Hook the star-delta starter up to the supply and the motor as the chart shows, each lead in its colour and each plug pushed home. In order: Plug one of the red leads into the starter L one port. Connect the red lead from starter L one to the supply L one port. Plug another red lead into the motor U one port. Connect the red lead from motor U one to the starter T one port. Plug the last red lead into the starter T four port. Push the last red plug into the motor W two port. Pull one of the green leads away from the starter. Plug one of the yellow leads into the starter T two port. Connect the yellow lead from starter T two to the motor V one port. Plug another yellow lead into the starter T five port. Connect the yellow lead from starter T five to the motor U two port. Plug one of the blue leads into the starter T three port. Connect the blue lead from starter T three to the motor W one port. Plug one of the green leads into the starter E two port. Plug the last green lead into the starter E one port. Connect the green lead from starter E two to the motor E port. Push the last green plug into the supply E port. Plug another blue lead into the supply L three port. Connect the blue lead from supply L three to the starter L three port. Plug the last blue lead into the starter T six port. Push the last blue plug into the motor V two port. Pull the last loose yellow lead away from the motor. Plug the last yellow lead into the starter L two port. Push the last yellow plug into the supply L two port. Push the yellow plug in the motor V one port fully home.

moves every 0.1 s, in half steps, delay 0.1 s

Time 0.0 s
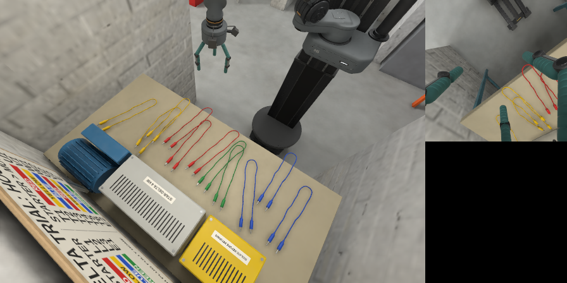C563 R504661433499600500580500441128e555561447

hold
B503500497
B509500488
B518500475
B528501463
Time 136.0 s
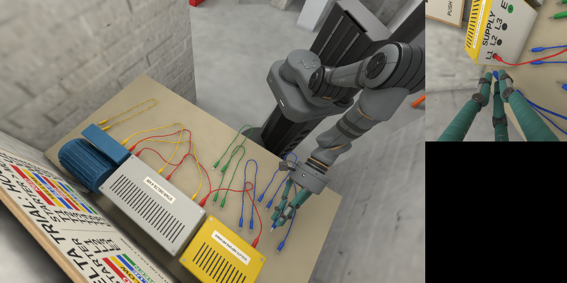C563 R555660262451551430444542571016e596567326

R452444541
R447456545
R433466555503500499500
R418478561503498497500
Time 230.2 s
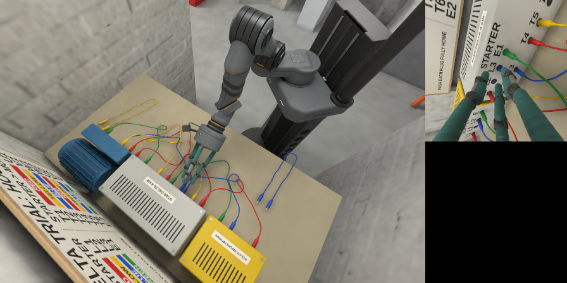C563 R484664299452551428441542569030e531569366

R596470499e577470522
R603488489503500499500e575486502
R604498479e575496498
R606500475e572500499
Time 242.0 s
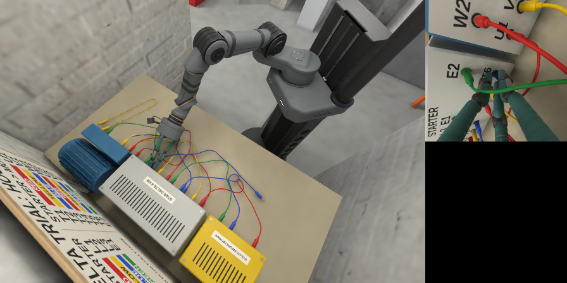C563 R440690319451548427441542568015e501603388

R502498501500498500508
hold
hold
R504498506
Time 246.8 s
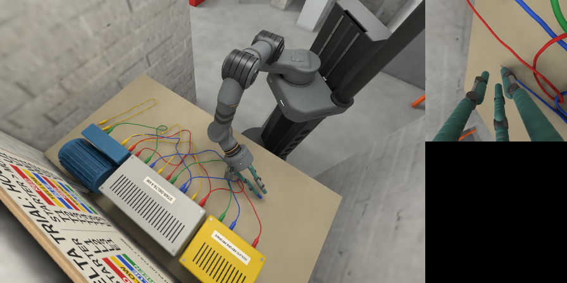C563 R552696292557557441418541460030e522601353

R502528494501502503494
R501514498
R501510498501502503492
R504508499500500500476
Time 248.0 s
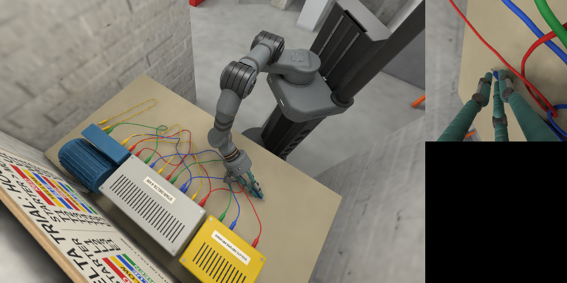C563 R552701292556558441417540460015e521603354

R469460540
R470456538
R478460528
R485472518
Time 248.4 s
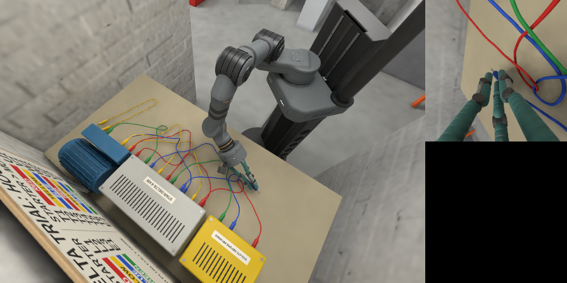C563 R545693300556558441417540461015e517595362

R496488507
hold
hold
hold
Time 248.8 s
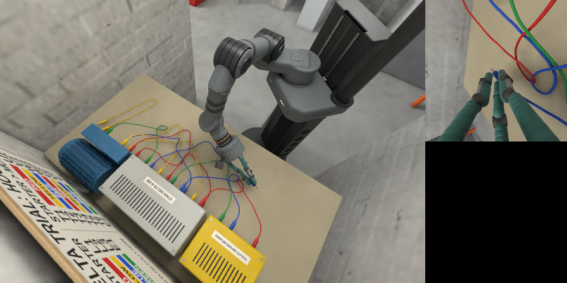C563 R544690301556558441417540460015e517593363

R496484501500504500500
R489464502500508500500
R483442507500512500500
R478424507500516500500
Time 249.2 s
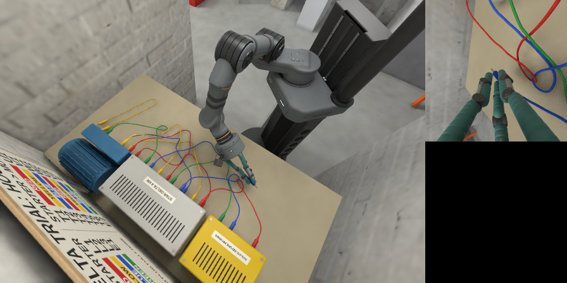C563 R542685301554558439416540464015e518590365

R477410507500518500500
R472404507500520500500
R465406511500520500500
R452410516501522498500
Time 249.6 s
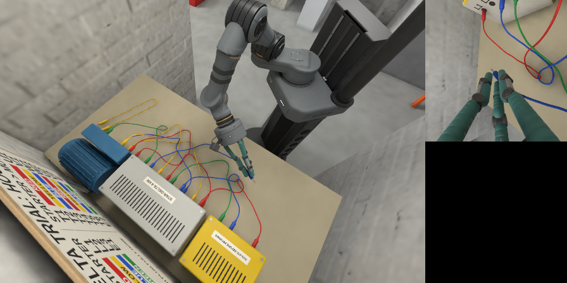C563 R536665303543558431411539477015e524574377

R437424523499524497500
R425440529498524499500
R412460536498524499500
R405478537500524500500
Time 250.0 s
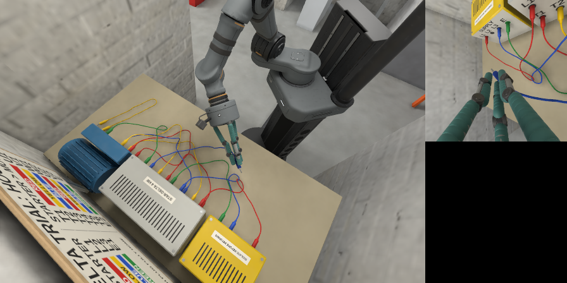C563 R519648310529558424408540496016e528563393

R402492539500524500500
R402498541500522500500
R403500543500522500500
R403500543499522502500
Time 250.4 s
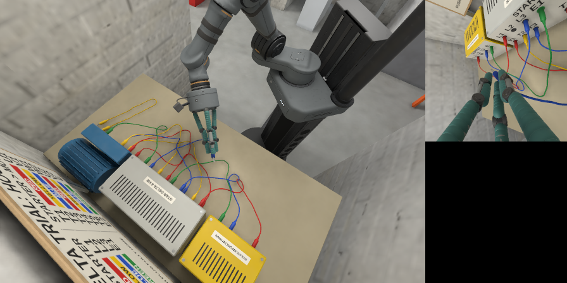C563 R497647319516558420409541512016e523564400

R404500541499522502500
R402500541500522500500
R402500541500522500500
R403500543499522502500
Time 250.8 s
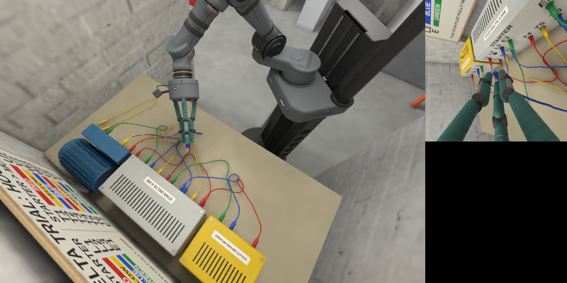C563 R476647329503557418412541526015e516567406

R403498543499524502500
R401498542499524502500
R404500541502522501500
R401500542502522501500
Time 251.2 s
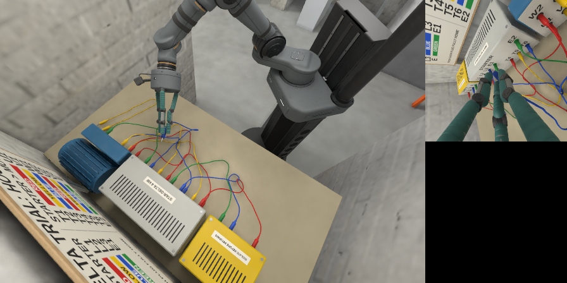C563 R454647338489557419418540540015e510572410

R402500541499524502500
R403502543499524502500
R403508543499524502500
R404520539499524502500
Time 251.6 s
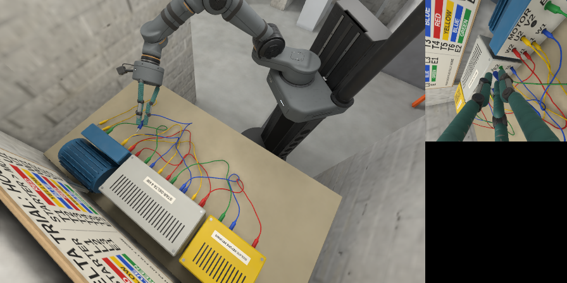C563 R435647347477557421424540551015e504576412

R414542530499526502500
R425564523499526502500
R442578514501524503500
R456582506502522501500
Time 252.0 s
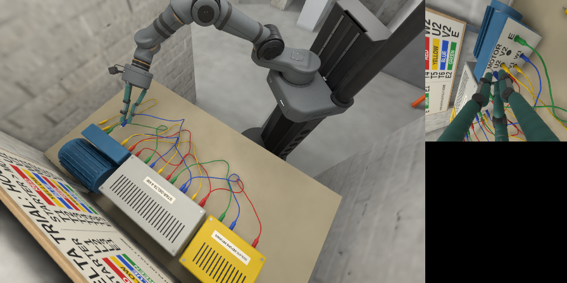C563 R417658353464557426434541564015e496586413

R466570499502518501500
R476552496502514501500
R480534489
R486518485
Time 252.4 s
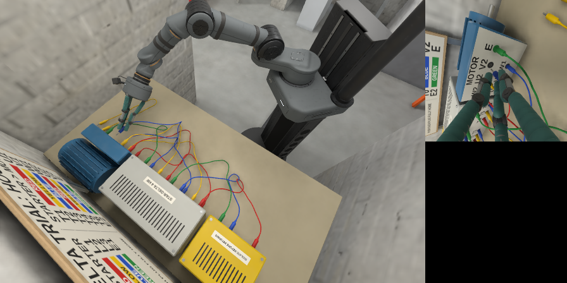C563 R410672353455557431442540571015e491597410

R491508489
R498502495
hold
hold
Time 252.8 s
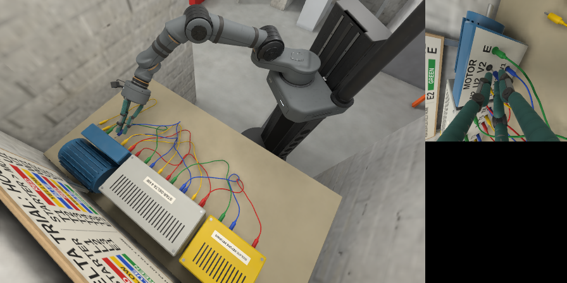C563 R409673351455557432443540571015e490598408

hold
hold
R498500493
R494500487
R492502487
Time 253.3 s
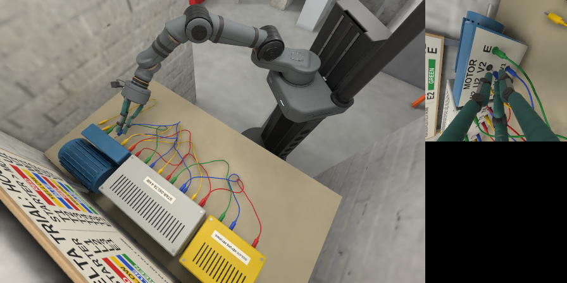C563 R409673350455557432443540571015e490599407

R493502489
R492500491499502502500
R494498492
R496500494
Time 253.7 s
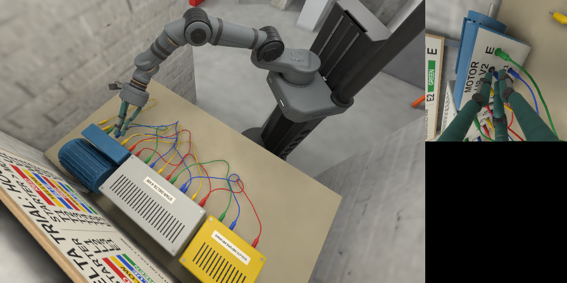C563 R407674348454557432443540572015e490600406

hold
hold
R496498494497500501500
R494498494494500504500
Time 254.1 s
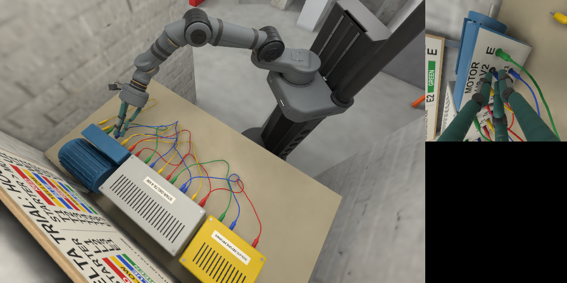C563 R407674348454557432443540572015e489600406

R494498492492500506500
R494498492492500506500
R494496492492500506500e500516506
R494496487494500506500e502518505
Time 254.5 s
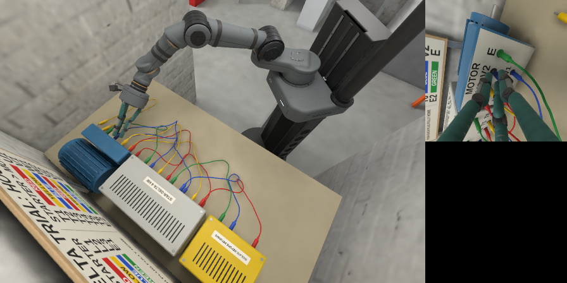C563 R406674347453553430442541570015e489602406

R494498481
R492498474
R492498474
R496498482497498501500
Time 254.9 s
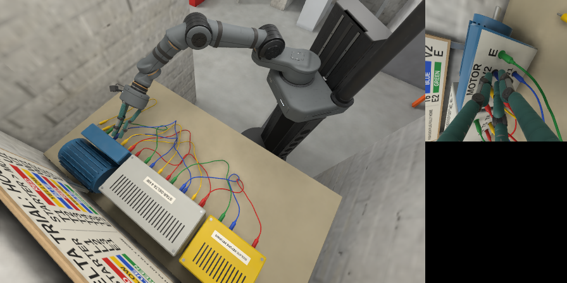C563 R405674346451551429441542570015e489604407

R501498492
R503498499
R504498501
hold
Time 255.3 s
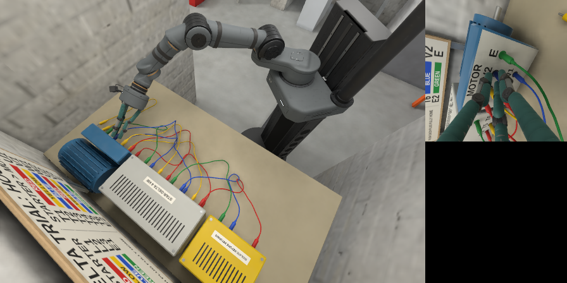C563 R405674346451550428441542569015e489604407

hold
R503498499498498499515
R504498499498498499508
hold
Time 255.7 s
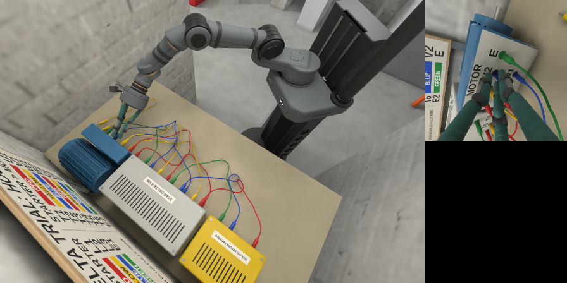C563 R405673346452550428441542568020e489604407

R499500502
R502494505500500500506
R508482513
R515468524
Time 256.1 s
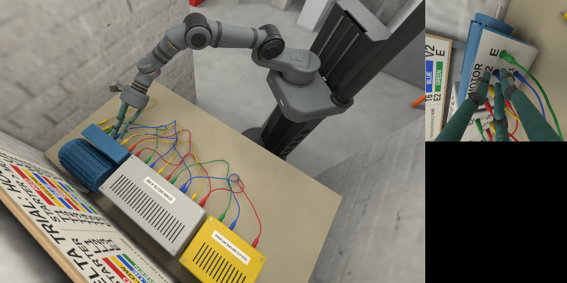C563 R406673346452549427441543568025e490604408

R520458534503502499500
R526456547503506497500
R533460564506510496500
R538470581506510494500
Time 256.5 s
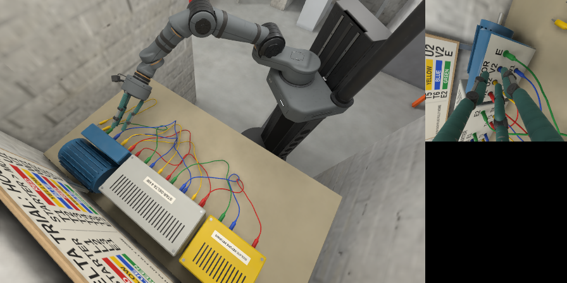C563 R410664354450551430443542571030e494593413

R540484588507510492500
R541498592507512492500
R541506590507512492500
R541516590507512492500
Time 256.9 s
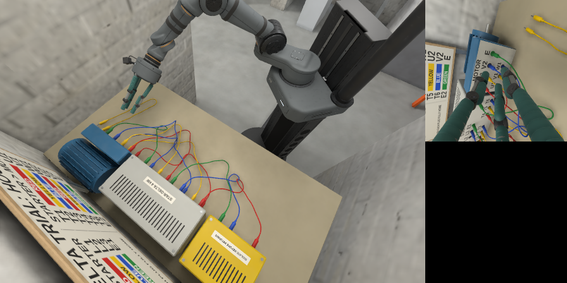C563 R419660375446557438453540579030e505579425

R540530588507512492500
R535550577508514490500
R529572565508514490500
R521582549507512492500
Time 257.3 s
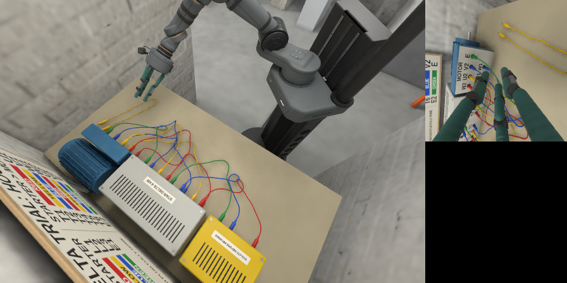C563 R427666391444562446462539584030e509578431

R515580537506512494500
R512568527506510494500
R509548518506506496500
R505528510
